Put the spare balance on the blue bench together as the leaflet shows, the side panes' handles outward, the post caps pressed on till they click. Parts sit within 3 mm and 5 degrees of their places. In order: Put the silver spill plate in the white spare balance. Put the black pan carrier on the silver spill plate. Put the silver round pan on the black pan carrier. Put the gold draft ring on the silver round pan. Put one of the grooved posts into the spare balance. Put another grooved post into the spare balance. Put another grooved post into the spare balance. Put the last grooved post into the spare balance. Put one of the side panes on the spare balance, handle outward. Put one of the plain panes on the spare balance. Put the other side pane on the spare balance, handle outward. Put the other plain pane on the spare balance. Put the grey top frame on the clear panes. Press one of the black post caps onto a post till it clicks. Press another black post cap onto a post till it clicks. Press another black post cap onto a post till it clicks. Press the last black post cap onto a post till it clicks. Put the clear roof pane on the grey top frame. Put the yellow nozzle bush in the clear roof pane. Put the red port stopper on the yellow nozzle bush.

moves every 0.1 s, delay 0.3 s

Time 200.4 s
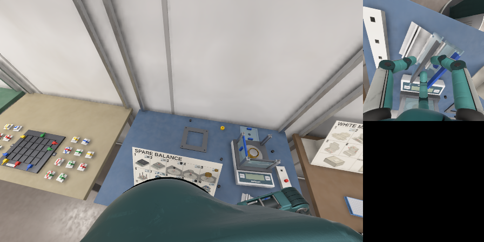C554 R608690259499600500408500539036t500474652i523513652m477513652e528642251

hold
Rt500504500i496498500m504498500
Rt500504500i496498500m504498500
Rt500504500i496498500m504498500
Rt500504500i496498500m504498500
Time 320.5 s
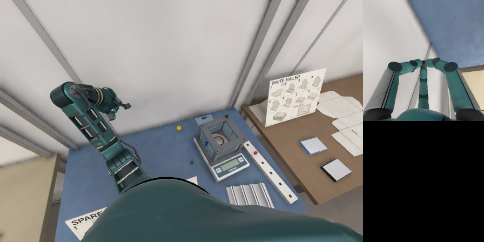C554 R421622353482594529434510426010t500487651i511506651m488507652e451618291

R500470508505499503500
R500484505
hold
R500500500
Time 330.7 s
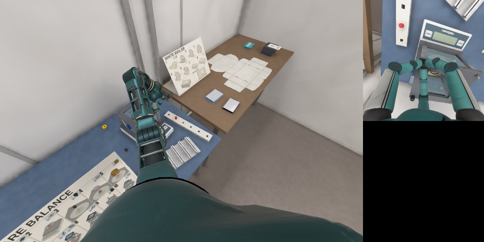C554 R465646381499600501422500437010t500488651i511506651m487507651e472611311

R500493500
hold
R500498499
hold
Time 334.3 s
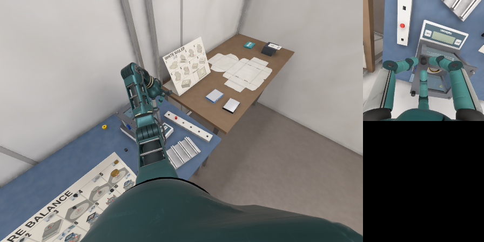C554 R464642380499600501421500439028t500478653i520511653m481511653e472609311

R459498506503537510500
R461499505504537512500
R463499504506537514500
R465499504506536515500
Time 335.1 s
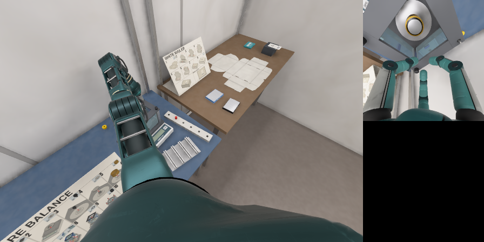C554 R432639385478594525410471532028t500478653i520511653m481511653e459583318

R474499494497536515500
R475500491495535515500
R477499489494536515500
R479501485492536514500
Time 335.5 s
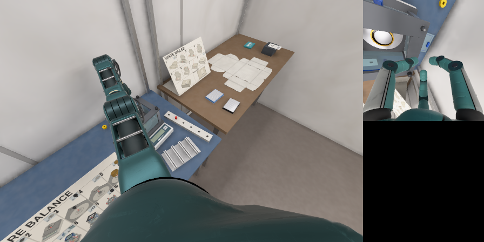C554 R419638385475588540447453570028t500478653i520511653m481511653e456582317

R480502480491536511500
R482503475490536508500
R488506468487535503500
R493511462483533498500
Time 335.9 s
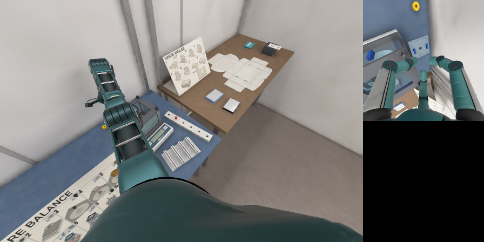C554 R409638379480588544500456590028t500478653i520511653m481511653e455587314

R502520460481530494500
R509529461480526493500
R514536465483522496500
R516541469486519499500
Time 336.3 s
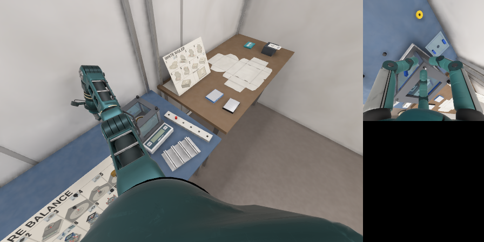C554 R405641367495594534541471586028t500478653i520511653m481511653e452594309

R518545472490517502500
R517546474493515505500
R515548476496514506500
R513547480498513506500
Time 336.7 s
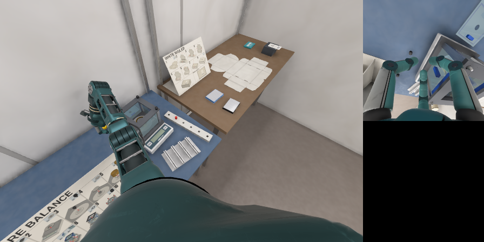C554 R411658349509599506570490571028t500478653i520511653m481511653e454605305

R509542486499509504500
R504533492500505502500
R501519497501502501500
hold
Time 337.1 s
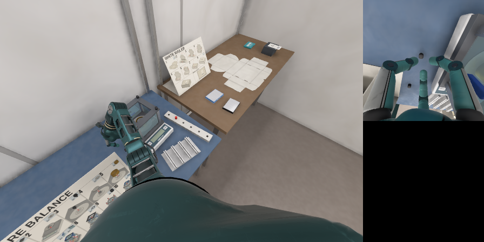C554 R417678340501600499583499556028t500478653i520511653m481511653e464623295

hold
hold
hold
R501506499
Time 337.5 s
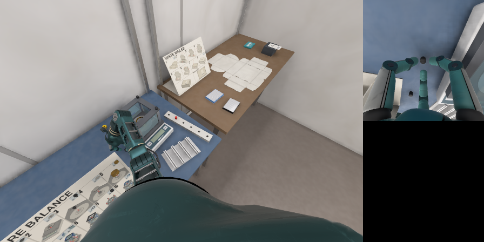C554 R418685338500600500584500553028t500478653i520511653m481511653e467627291

R501513498
R501515498
R500511500
R500506500
hold
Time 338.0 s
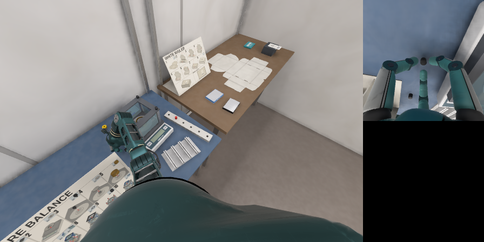C554 R418688338500600500584500554028t500478653i520511653m481511653e467628291

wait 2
Rt500505500i495497500m504497500
hold
Rt500505500i495497500m505497500
Rt500505500i495497500m505497500
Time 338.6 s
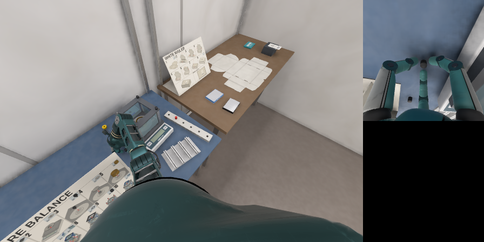C554 R418691338500600500584500554028t500478653i520511653m481511653e467628291

Rt500505500i495497500m505497500
Rt500505500i494497500m505497500
Rt500503498i495497497m504497497
Rt500509495i488493492m512493493
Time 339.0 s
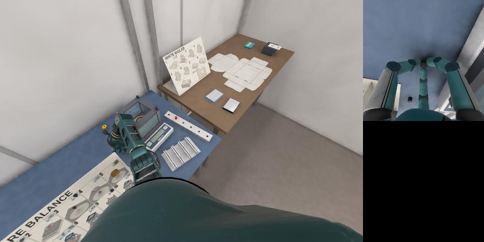C554 R418691338500600500584500554016t500484653i514508653m486508653e467628291

Rt500515491i481489486m519489487
Rt500516491i479488486m520488486
Ri480489487
hold
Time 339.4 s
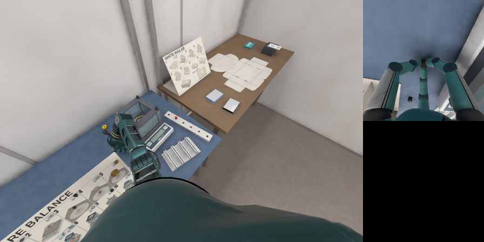C554 R418690338500600500584500554012t500486652i512507653m488507653e467628291

hold
R500490501500501500500
R500478502
R500466505499503501500
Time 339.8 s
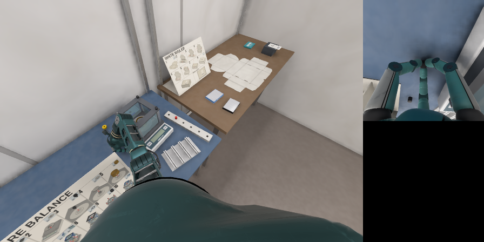C554 R418691338500600500584500554010t500487652i511506652m488507652e467628291

R499457507499506501500
R495452508499509500500
R491451508500511499500
R488451512500512499500
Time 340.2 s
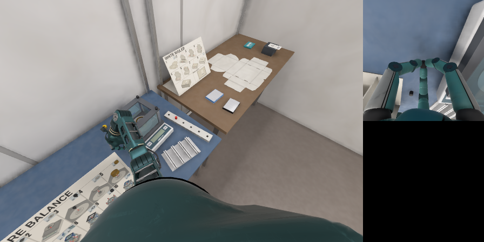C554 R418682339499600500586501552010t500487652i511506652m488507652e468627292

R488453517500513499500
R490456524500515499500
R493460531500516499500
R497465537500517499500
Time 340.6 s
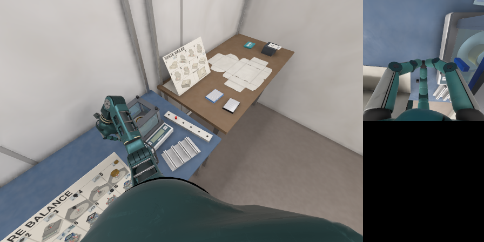C554 R415662343500600500592501538010t500487652i511506652m488507652e464623296

R500470540500518500500
R501476540500518500500
R502483538501516500500
R502498528501512500500
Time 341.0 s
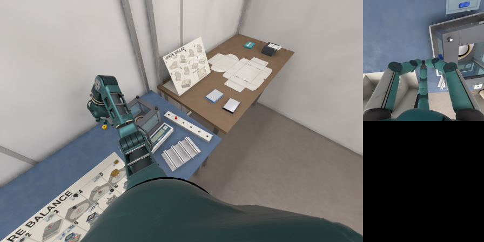C554 R412644355501600499599499516010t500487652i511506652m488507652e460609305

R501510516501507500500
R501511506501503500500
R500504502
hold
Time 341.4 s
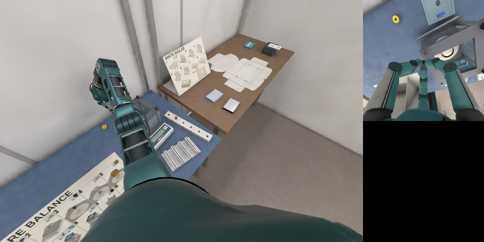C554 R412637370501600498600499492010t500487652i511506652m488507652e459595313

R500500500501500500500
hold
hold
R500505500
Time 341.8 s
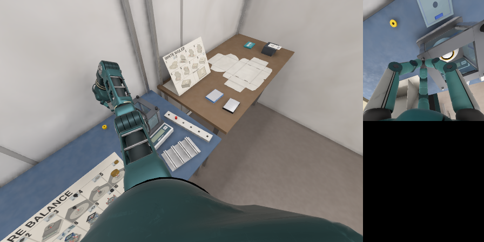C554 R412640372501600499599499490010t500487652i511506652m488507652e460595314

R500509500
R500508500
R500504500
R500504500
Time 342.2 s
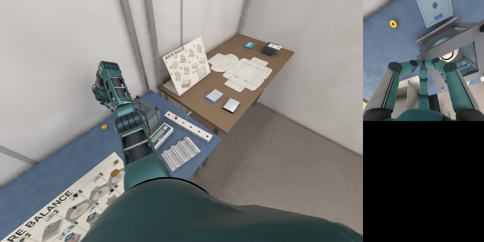C554 R412641372501600500599499490010t500487652i511506652m488507652e459596313

R500505500
hold
hold
hold
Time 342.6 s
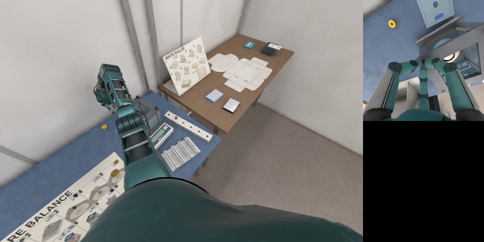C554 R412644372501600500599499490010t500487652i511506652m488507652e460597313

R500502500
R500504500
R500506500
R500506500
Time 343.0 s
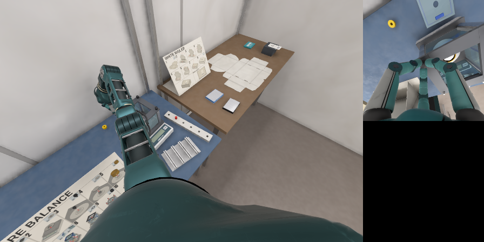C554 R412644372501600500599499490010t500487652i511506652m488507652e460597313

R501508500
R501510500500500500500
R500512500
R500514500
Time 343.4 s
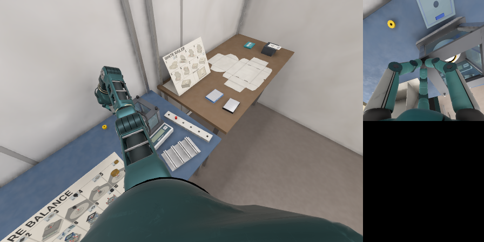C554 R412646373501600500599499489010t500487652i511506652m488507652e459597313

hold
Ri481490488m519488488
R501508500
R501503500
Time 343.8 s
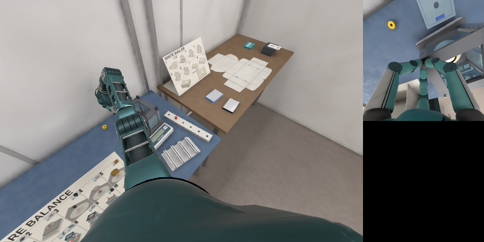C554 R411647373500600501599500489010t500487651i511506652m488507651e459598314

R501498500
R501495500
R501493500
R500491500
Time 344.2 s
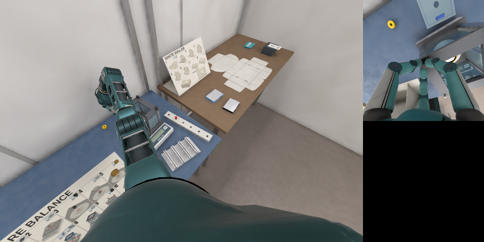C554 R412646373500600501599500489010t500487652i511506652m488507651e460598313

hold
hold
hold
hold
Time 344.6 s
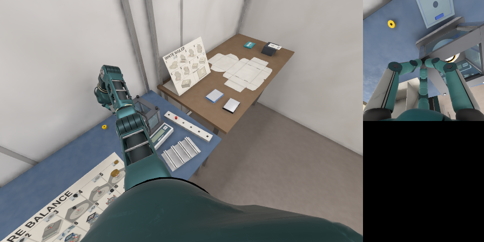C554 R412644372501600500599499489010t500487652i511506652m488507652e460597313

hold
R500500499
R500503499
R500505499
R500505500
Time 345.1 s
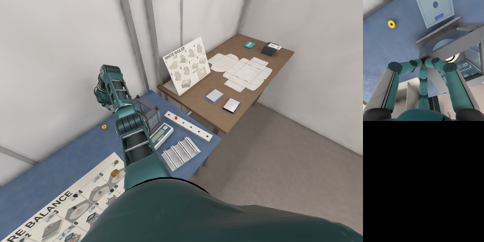C554 R412644372501600500599499489010t500487652i511506652m488507652e460597313

hold
hold
hold
Rt500508496i490494494m511494494
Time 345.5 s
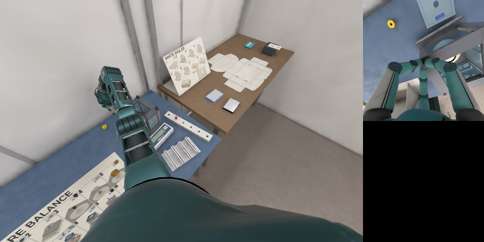C554 R412646372501600500599499489010t500487652i511506652m488507652e460598313

Rt500500501i499500500m501500500
Rt500499500i501500500m499500500
Rt500499500i501501500m499501500
Rt500498499i501501499m499501499
Rt500498499i502501499m498501499
Rt500493500i506504500m494503500
hold
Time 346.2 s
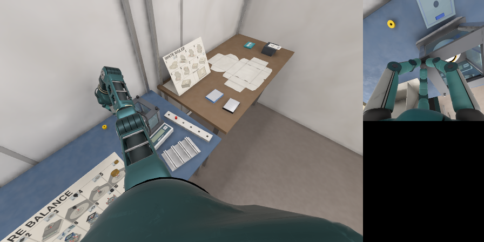C554 R412646372501600500599499489015t500485652i513507652m486508652e460598313

Rm497502501
hold
R500495500
R500487500
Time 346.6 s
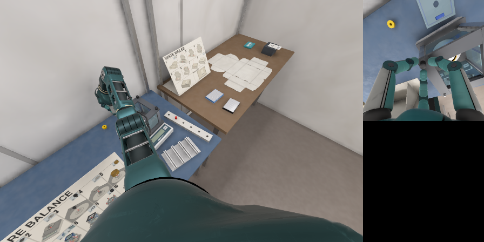C554 R412646372501600500599499489027t500478652i518510652m481511652e460598313

R500485500
hold
hold
hold
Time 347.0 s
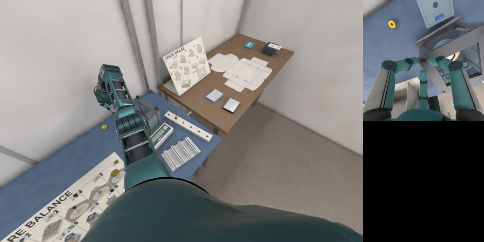C554 R412643372501600500599499490028t500477652i519511652m481511652e460597313

R500500500
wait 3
R505497486500499500500
R511494470500498500500
R518496458
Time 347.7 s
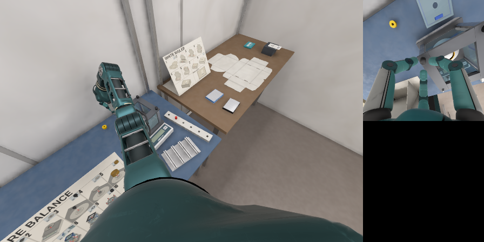C554 R412642372501600500599499489028t500477652i519511652m481511652e460597313

R522500453499499500500
R524505452498499499500
R524509453
R523514454498500498500
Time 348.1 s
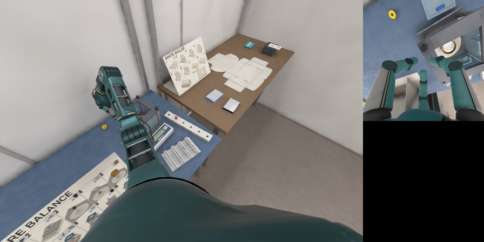C554 R417640362500600501600500491028t500477652i519511652m481511652e463609307

R523518456497501498500
R525523459497502498500
R526528463497503499500
R525533467498504500500
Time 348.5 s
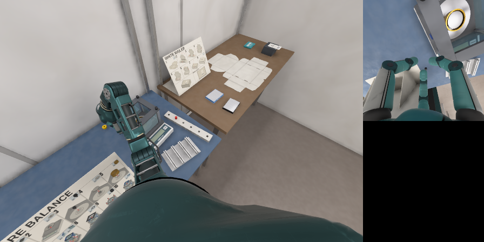C554 R427643342501600500600499492028t500477652i519511652m481511652e469626295

R523537470499504500500
R520540471500504500500
R517541472501505501500
R514542472502505501500
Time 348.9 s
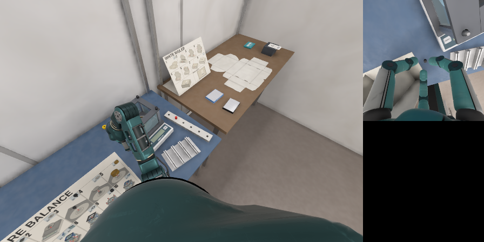C554 R437655326502600497599498488028t500477652i519511652m481511652e477638280

R512542474502504501500
R508537482502503500500
R504529490501502500500
R501517496
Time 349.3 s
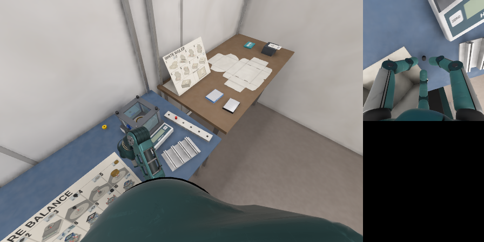C554 R445672314500600498598499481028t500477652i519511652m481511652e488646260

hold
hold
hold
hold
